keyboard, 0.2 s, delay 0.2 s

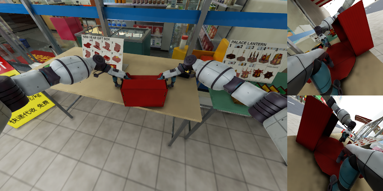R 166 529 586, -20 98 1, -98 -20 2, 32, tips 25 21 135, 24 92 135, 9 54 93. L -156 529 587, 22 98 0, -98 22 1, 32, tips 25 -21 135, 24 -93 135, 9 -54 93. Base. Head 0 48. Camera 1344, 0 74 67, 100 0 0

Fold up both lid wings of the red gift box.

R> a8 r16 j2 x14 thumb 0 1 -1 L> d8 r16 l2 x14 thumb 0 -1 -1
